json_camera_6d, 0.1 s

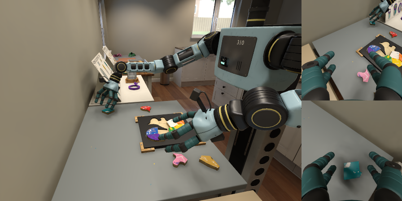R -255 19 848, -38 92 -8, -77 -27 58, 79, tips 19 -48 131, 19 48 131, -19 48 131, -19 -48 131. L 66 93 441, -71 35 61, 50 -36 79, 80, tips 19 48 131, 19 -48 131, -19 -49 131, -19 48 131. Base. Camera 422, 1 -91 -41
{"right": {"position": [-0.255, 0.019, 0.848], "rotation": [-0.515, -0.282, -0.810, -0.769, -0.265, 0.581], "gripper": 0.079, "thumb": [0.019, -0.048, 0.131], "index": [0.019, 0.048, 0.131], "middle": [-0.019, 0.048, 0.131], "ring": [-0.019, -0.048, 0.131]}, "left": {"position": [0.066, 0.093, 0.441], "rotation": [-0.498, -0.864, -0.079, 0.498, -0.359, 0.790], "gripper": 0.080, "thumb": [0.019, 0.048, 0.131], "index": [0.019, -0.048, 0.131], "middle": [-0.019, -0.049, 0.131], "ring": [-0.019, 0.048, 0.131]}, "base": [0.000, 0.000, 0.000]}

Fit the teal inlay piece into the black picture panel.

{"right": {"position": [-0.255, 0.027, 0.852], "rotation": [-0.514, -0.282, -0.810, -0.769, -0.265, 0.581], "gripper": 0.058, "thumb": [0.019, -0.037, 0.131], "index": [0.019, 0.036, 0.131], "middle": [-0.019, 0.035, 0.131], "ring": [-0.019, -0.036, 0.131]}, "left": {"position": [0.066, 0.093, 0.441], "rotation": [-0.498, -0.864, -0.078, 0.498, -0.358, 0.790], "gripper": 0.080, "thumb": [0.019, 0.048, 0.131], "index": [0.019, -0.048, 0.131], "middle": [-0.019, -0.049, 0.131], "ring": [-0.019, 0.048, 0.131]}, "base": [0.000, 0.000, 0.000]}
